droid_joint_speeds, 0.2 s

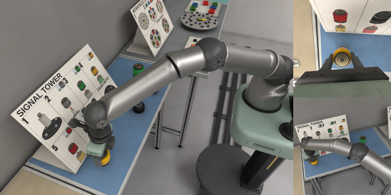R joints -42 61 7 51 -10 64 40, 559 493 66, 9 1 -100, 16 -99 0, 55. Torso joints 489. Camera 282 805 736, 25 -67 -70, -93 -36 1

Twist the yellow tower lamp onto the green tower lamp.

[0.47, -0.58, 0.36, 0.75, -0.19, -0.17, -0.85, 0.56, -0.001]
